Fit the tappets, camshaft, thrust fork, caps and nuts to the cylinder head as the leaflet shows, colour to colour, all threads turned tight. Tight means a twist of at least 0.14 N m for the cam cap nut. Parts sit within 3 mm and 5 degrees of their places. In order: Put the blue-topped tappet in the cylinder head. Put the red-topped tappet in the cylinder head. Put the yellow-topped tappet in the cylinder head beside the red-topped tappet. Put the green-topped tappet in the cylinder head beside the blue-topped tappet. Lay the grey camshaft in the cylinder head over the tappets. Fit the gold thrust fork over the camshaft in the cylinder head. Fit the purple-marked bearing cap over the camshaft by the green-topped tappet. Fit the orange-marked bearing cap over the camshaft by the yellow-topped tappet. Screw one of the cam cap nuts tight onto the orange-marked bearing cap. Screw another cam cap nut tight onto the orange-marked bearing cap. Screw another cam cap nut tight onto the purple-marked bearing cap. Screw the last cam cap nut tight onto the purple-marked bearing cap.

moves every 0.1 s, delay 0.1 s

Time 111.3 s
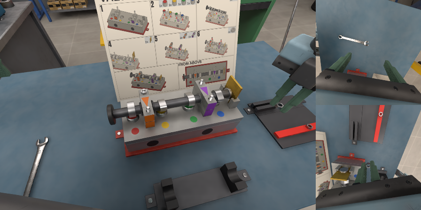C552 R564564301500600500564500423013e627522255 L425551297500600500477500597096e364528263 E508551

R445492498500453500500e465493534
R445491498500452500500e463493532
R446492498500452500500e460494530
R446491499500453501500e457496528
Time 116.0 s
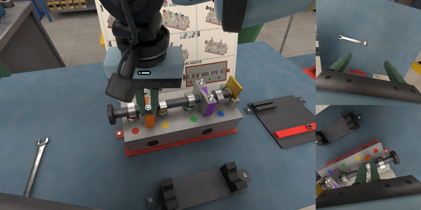C552 R496564299500600500400500509013e568493276 L425551297500600500477500597096e364528263 E508551

R502503501500559499500
R502503501500559499500
R502503501500557499500e491488490
R502503501500553499500e496496497
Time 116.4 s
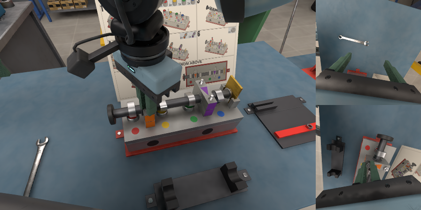C552 R496563299499600500442500581013e563485269 L425551297500600500477500597096e364528263 E508551

R502503501500537499500e500502502
R502503501500517499500
hold
hold
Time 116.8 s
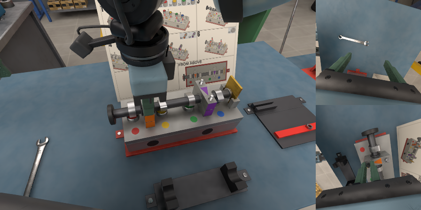C552 R496564299500600500482500598013e562484269 L425551297500600500477500597096e364528263 E508551

R502503500500482500510e512518515
R501502500500463500509e522538529
R501501501500450500500e519540528
R500499501500444500500
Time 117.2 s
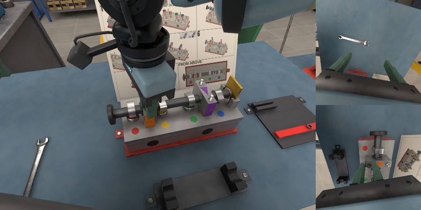C552 R496564298500600500448500586022e567492275 L425551297500600500477500597096e364528262 E508551

R499499500500441500500
R500499500500440500500
R501499500500440500500
R500500500500440500500
